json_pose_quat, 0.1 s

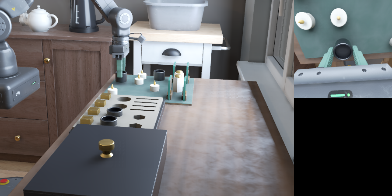R 469 247 52, 0 0 -100, 1 -100 0, 48. Base. Camera 800 -1253 464, -14 94 -32, 99 15 1
{"arm": {"position": [0.469, 0.247, 0.052], "rotation": [0.002, 1.000, 0.005, 0.000], "gripper": 0.048}, "base": [0.000, 0.000, 0.000]}

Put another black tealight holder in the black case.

{"arm": {"position": [0.474, 0.221, 0.076], "rotation": [0.001, 1.000, 0.004, 0.000], "gripper": 0.044}}
